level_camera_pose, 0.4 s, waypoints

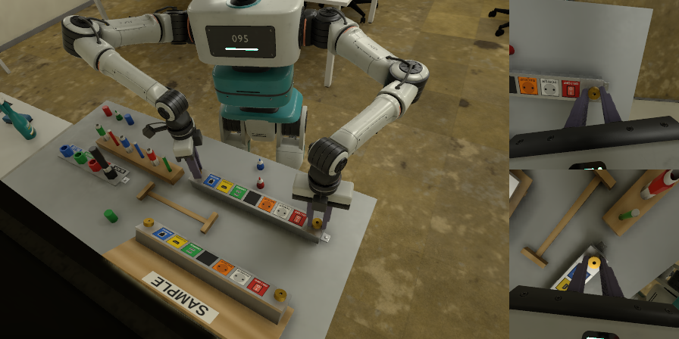R -244 706 593, 0 100 0, -8 0 100, 25. L 103 704 392, 0 100 0, 96 0 -29, 25. Base. Camera 771, -7 77 64, 100 9 0
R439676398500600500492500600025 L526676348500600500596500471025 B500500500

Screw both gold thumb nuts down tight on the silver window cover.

R439677398500600499521501598036 L526676348499600499583500444036
